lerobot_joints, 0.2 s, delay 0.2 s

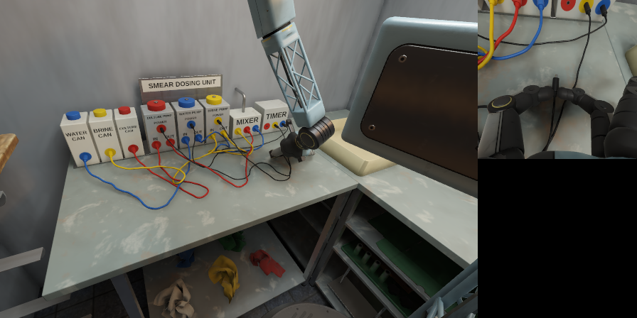R joints 5 86 -24 117 -1 -61 114, 562 -318 824, 58 -36 -73, -41 -91 12, 4, tips 0 -19 159, 30 125 156, 0 9 161, -30 126 156. Torso joints 799. Camera 119 391 1332, 59 -58 -56, -67 -74 7
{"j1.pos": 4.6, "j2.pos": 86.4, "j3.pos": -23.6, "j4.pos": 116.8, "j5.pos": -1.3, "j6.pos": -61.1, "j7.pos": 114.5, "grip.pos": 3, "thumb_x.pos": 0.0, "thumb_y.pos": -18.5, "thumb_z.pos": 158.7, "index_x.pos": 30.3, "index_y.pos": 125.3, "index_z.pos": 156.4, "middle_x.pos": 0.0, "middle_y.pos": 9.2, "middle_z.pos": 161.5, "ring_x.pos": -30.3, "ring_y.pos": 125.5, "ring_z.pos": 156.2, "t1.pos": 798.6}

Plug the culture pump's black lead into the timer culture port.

{"j1.pos": 5.0, "j2.pos": 85.3, "j3.pos": -24.0, "j4.pos": 116.3, "j5.pos": -2.2, "j6.pos": -59.9, "j7.pos": 114.6, "grip.pos": 0, "thumb_x.pos": 0.0, "thumb_y.pos": -3.7, "thumb_z.pos": 149.6, "index_x.pos": 30.3, "index_y.pos": 126.1, "index_z.pos": 156.0, "middle_x.pos": 0.0, "middle_y.pos": -11.8, "middle_z.pos": 146.5, "ring_x.pos": -30.3, "ring_y.pos": 126.0, "ring_z.pos": 155.7, "t1.pos": 798.7}
